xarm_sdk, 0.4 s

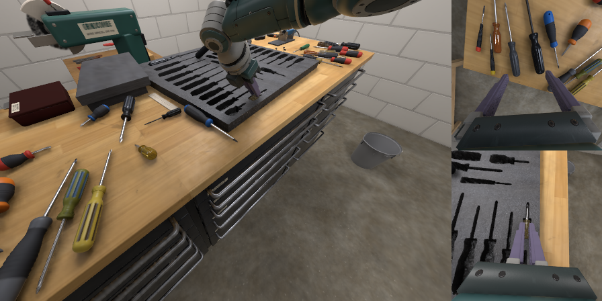R 425 -423 49, 4 -65 -76, -100 -6 0, 8. L 388 298 124, 8 -3 -100, 42 -91 6, 80. Camera 157 -53 284, 48 -44 -76, -68 -74 0
right.set_servo_cartesian([425.5, -422.9, 48.6, 179.9, -40.5, -86.5])
right.set_gripper_position(82)
left.set_servo_cartesian([387.9, 298.0, 123.6, 176.6, -3.4, 25.2])
left.set_gripper_position(850)

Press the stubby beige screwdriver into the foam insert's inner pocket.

right.set_servo_cartesian([425.0, -414.1, 69.5, 179.9, -40.0, -84.5])
right.set_gripper_position(507)
left.set_servo_cartesian([387.6, 298.5, 123.8, 176.7, -3.4, 25.1])
